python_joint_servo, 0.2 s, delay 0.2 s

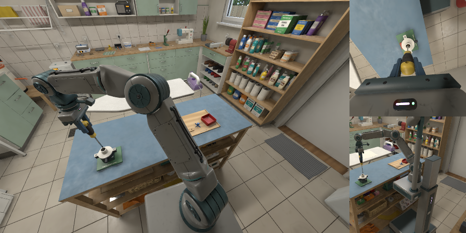R joints -21 35 41 71 -22 82 -20, 463 408 293, -2 0 -100, -98 18 2, 31. Torso joints 552. Base. Head -18 44. Camera 2 126 707, 68 -22 -70, -30 -95 0
arm.servo_j([-0.366, 0.619, 0.717, 1.242, -0.376, 1.429, -0.346])
arm.gripper.move(0.031)
torso.move(0.552)
base.move(0.000, 0.000, 0.000)
head.move(-0.308, 0.770)

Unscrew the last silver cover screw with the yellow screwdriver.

arm.servo_j([-0.482, 0.611, 0.550, 1.195, -0.291, 1.429, 0.458])
arm.gripper.move(0.021)
